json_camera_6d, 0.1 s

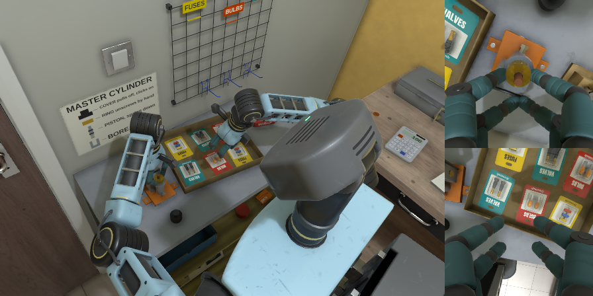R 2 -6 1017, -30 45 84, 65 -55 53, 34, tips 18 -25 131, 19 25 131, -19 25 131, -19 -25 131. L -211 83 1011, -8 64 77, -48 65 -59, 22, tips 18 19 131, 19 -20 131, -19 -6 126, -19 6 126. Base. Camera 933, 8 -64 -76
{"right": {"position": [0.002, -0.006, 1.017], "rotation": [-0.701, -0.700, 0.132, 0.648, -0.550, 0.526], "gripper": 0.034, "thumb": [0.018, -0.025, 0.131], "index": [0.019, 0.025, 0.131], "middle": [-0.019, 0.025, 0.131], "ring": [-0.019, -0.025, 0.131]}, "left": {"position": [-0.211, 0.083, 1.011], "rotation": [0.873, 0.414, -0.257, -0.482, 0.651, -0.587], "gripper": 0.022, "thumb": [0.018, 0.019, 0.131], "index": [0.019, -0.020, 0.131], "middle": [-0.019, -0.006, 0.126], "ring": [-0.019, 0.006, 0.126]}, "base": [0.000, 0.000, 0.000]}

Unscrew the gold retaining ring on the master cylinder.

{"right": {"position": [0.002, -0.006, 1.017], "rotation": [-0.701, -0.701, 0.131, 0.648, -0.550, 0.526], "gripper": 0.033, "thumb": [0.018, -0.026, 0.131], "index": [0.019, 0.025, 0.131], "middle": [-0.019, 0.025, 0.131], "ring": [-0.019, -0.025, 0.131]}, "left": {"position": [-0.209, 0.082, 1.012], "rotation": [0.834, 0.462, -0.302, -0.547, 0.617, -0.567], "gripper": 0.021, "thumb": [0.018, 0.020, 0.131], "index": [0.019, -0.020, 0.131], "middle": [-0.019, -0.006, 0.126], "ring": [-0.019, 0.008, 0.126]}, "base": [0.000, 0.000, 0.000]}
